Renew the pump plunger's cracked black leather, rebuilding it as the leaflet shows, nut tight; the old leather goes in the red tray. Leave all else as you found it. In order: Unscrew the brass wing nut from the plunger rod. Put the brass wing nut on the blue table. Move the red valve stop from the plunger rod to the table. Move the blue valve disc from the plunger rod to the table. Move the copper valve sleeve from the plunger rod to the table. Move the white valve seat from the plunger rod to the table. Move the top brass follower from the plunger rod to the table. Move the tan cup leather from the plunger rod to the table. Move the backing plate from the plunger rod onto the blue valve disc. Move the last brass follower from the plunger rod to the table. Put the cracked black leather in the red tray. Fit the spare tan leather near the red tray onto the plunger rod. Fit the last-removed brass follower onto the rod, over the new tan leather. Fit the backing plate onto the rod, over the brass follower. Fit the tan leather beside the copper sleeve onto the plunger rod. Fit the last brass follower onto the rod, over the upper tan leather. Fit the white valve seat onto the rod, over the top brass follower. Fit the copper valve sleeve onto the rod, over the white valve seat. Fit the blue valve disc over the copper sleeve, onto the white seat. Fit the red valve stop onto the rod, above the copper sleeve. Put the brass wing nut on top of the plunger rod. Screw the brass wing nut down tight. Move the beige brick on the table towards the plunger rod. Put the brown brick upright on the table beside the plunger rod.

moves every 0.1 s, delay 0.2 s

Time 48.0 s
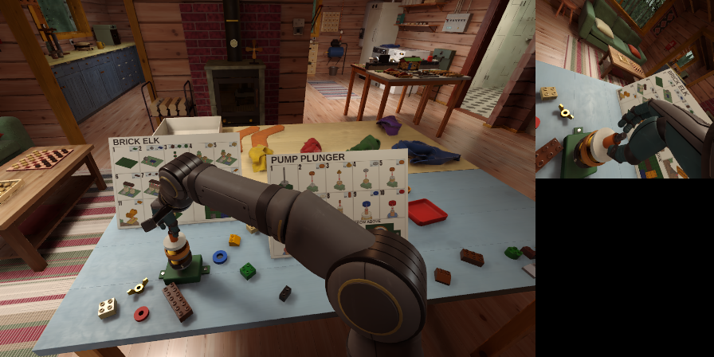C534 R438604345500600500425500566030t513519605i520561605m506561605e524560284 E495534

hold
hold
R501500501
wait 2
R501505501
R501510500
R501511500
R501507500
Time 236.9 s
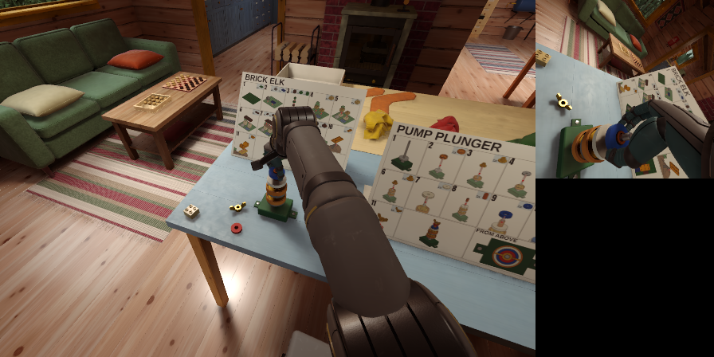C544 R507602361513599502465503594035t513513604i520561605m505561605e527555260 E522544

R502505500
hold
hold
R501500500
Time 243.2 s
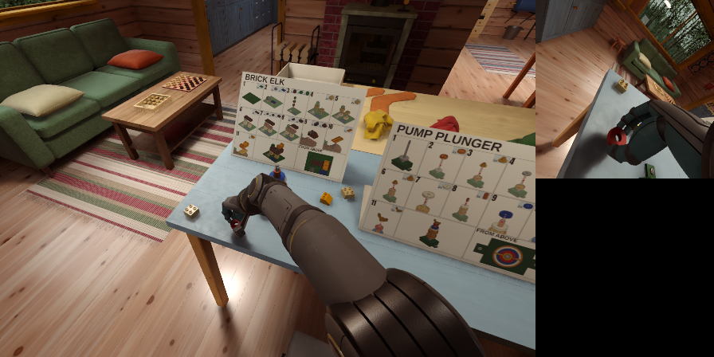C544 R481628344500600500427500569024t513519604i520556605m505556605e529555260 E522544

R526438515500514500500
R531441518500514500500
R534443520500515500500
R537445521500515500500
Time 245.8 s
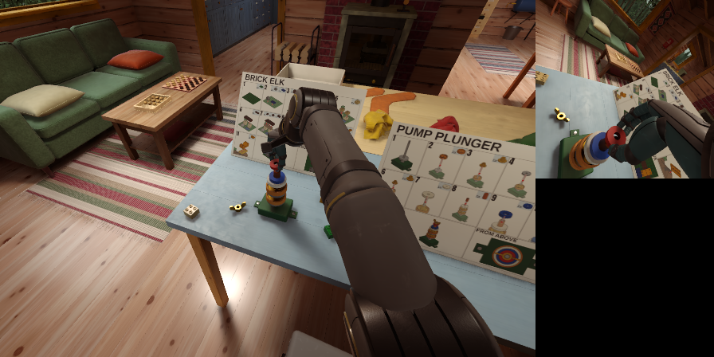C544 R508594362500600500465500594023t512520604i520557606m505554604e531554261 E522544

hold
R501496500i499493498m500499500
R501491500
R501490500
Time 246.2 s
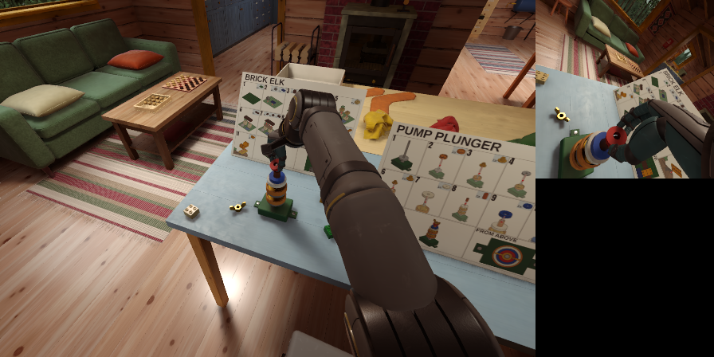C544 R508594362500600500465500594023t512520604i520557606m505554604e531554261 E522544

hold
hold
hold
hold
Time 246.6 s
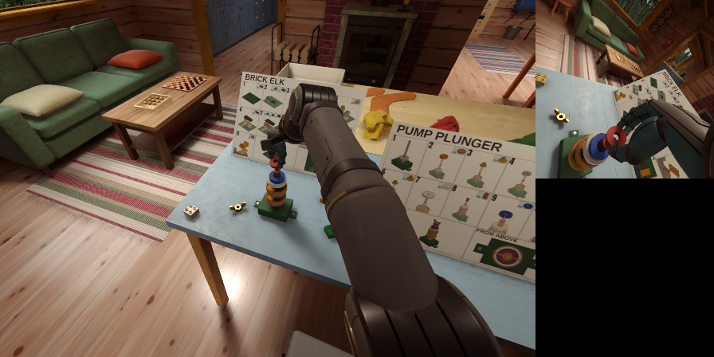C544 R508592361500600500465500594023t512520604i520557605m505555605e531554261 E522544

R503499501498500504500
R504500501496500507500
R505500502495500510500
R504500502494500511500
R504500502494500512500
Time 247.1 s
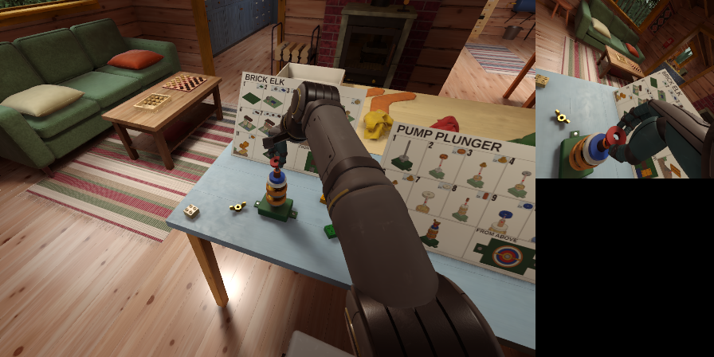C544 R508591362497600498465501594023t512520604i520557605m505555605e531555262 E522544

R504500502494500512500
R505501502494500512500
R504501501494500511500
R504500501496500508500
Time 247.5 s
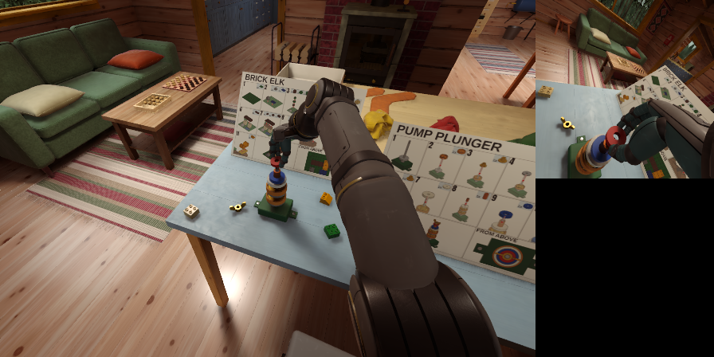C544 R508591362484598491465502594023t512520604i520557605m505555605e533555265 E522544

hold
R502499500499500502500
hold
hold
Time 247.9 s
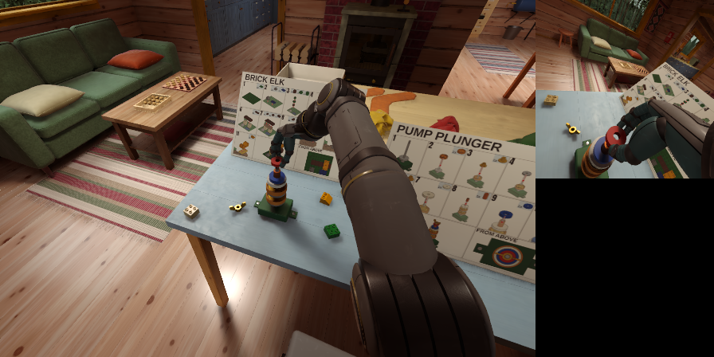C544 R509592362474596486464504593023t512520604i520557605m505555605e534556267 E522544

hold
R501501500
R500502499
R500502499
hold
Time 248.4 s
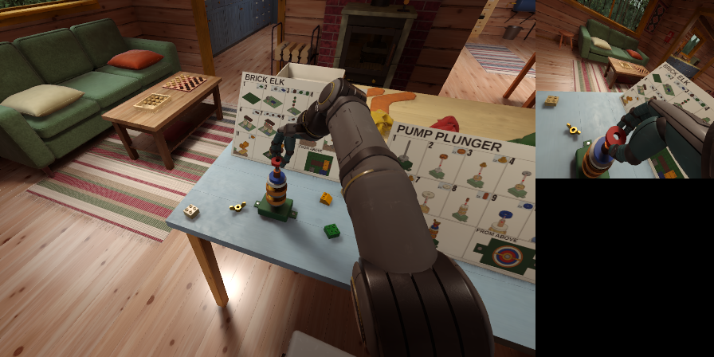C544 R509592362474595486464504593023t512520604i520557605m505555605e534556268 E522544

hold
hold
R501501500
R501503500
R501504500
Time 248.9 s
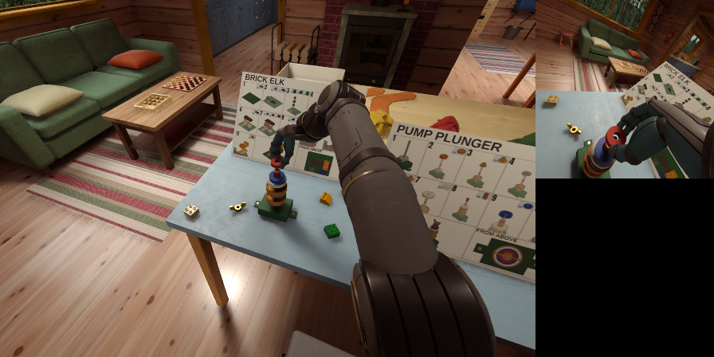C544 R509593362474596486464504593023t512520604i520557605m505555605e534556267 E522544

R501504500
R501504500
R501504500
R501503500
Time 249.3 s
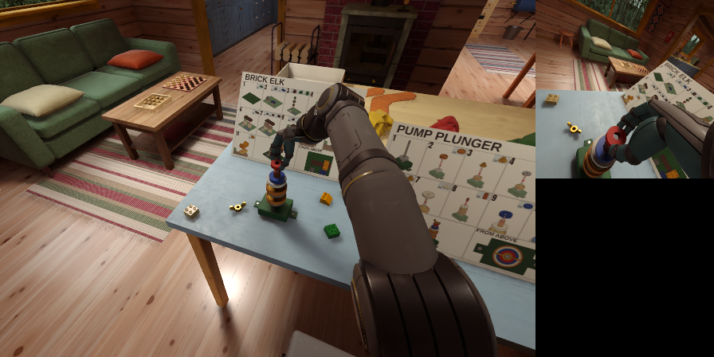C544 R509594362474596486464504593023t512520604i520557605m505555605e534556267 E522544

hold
hold
hold
R501503500
R501505500t503510498i499492498
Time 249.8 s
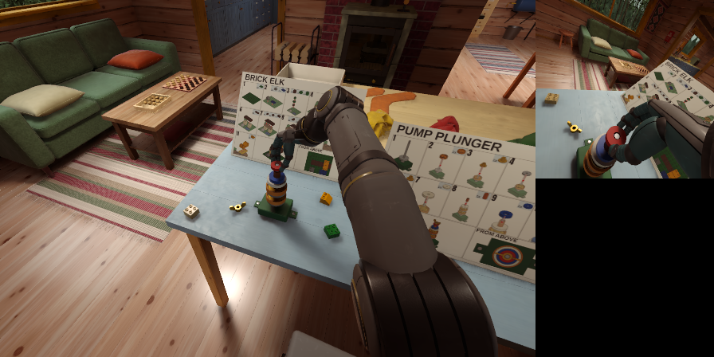C544 R509595362474596486464504593023t512520604i520557605m505555605e534556267 E522544

R501507500
R501507500
hold
hold
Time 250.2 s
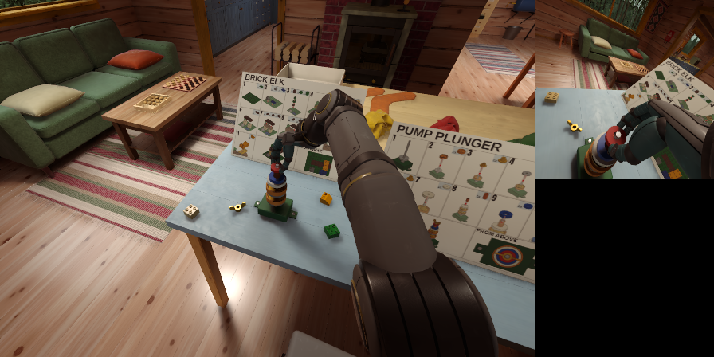C544 R509597362474596486464504593023t513520604i520557605m505554605e534556267 E522544

hold
R501500500
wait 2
Rt500505499i500496499m500499500
Rt501500500i500499500m500499500
Rt500499500i500501500m500501500
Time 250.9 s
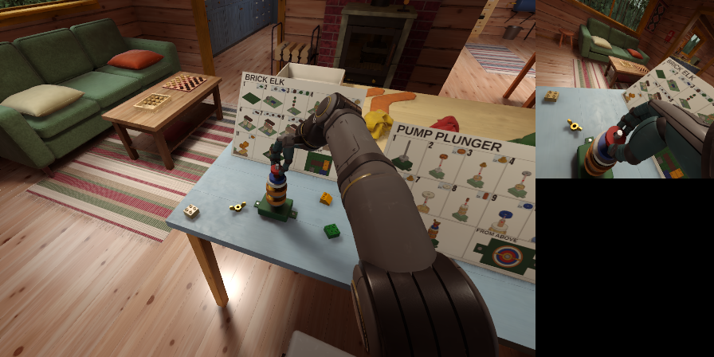C544 R509598362474596486464504593023t513520604i520557605m505554605e534556267 E522544

Rt500498500i500502500m500502500
Rt500498500i500503500m500503500
Rt500497500i500503500m500504500
Rt500493500i500509500m500510500
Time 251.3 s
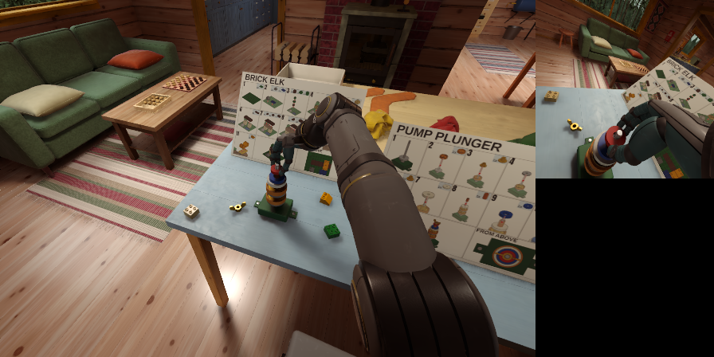C544 R509598362474596486464504593026t513518604i520558606m505555605e534556267 E522544

Rt500495500i500507500
Rm500507500
hold
hold
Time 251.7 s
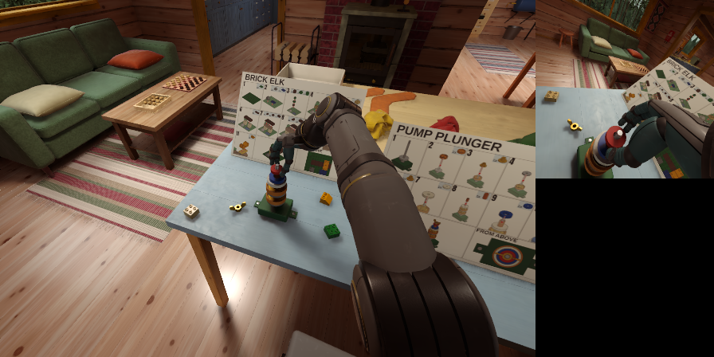C544 R509598362474596486464504593039t513513605i520565606m505564605e534556267 E522544

Rm500501500
R501494500t500505500i500495500m500495500
R501486500500500499500i499497500m500498500
R492481499501501497500t500502500
R477483499503502494500t500501500i500498500m500499500
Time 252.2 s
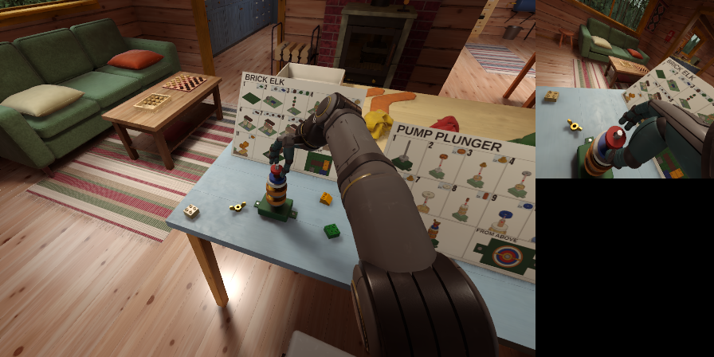C544 R509597362474596486464504593038t513514605i520565606m505565605e534556267 E522544

R461495498504502493500t500504499i500496499m500497499e481504494
R452512499505502492500t500502500i500498500m500498500
R450529499505502491500t500503500i500498500
R452541499505503491500t500506499i500497499m500498500
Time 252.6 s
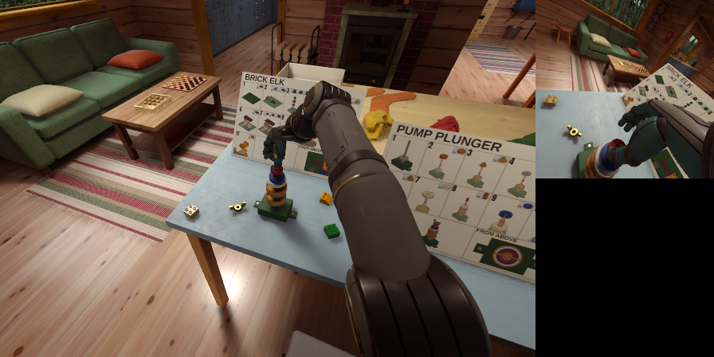C544 R503593362479597488466504594034t513516604i520562606m505563605e531556266 E522544

R457549498504503491500t500499500i500501500m500499500
R464555499504503491500i500501500
R473557499504502492500
R482556499505502492500
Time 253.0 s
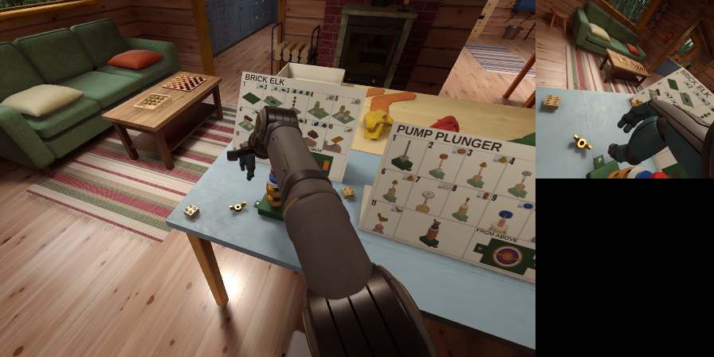C544 R487604362489599494469502595027t513521604i520559605m505561605e522559264 E522544

R490547499504501494500
R496536499503501496500
R500522500e490507499
R501511500e493505499
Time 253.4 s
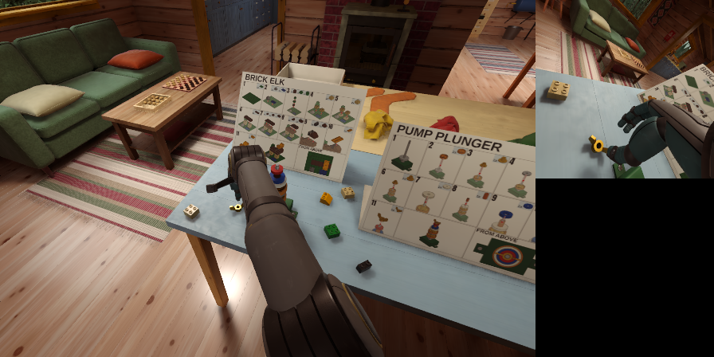C544 R480623361498600499472500596031t513517604i520561605m505561605e514564264 E522544

R501504500500500499500e496503499
hold
hold
R501499500
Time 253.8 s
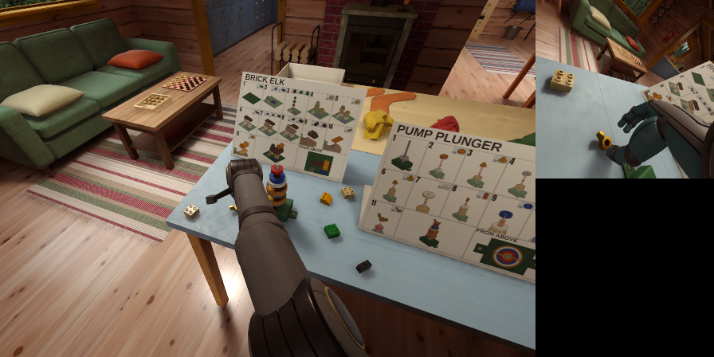C544 R479629361500600500472500596031t513517604i520561605m505561605e512566263 E522544

R501501500500499500500
R501510501500494500500
R501519501500489501500
R502522501500489501500
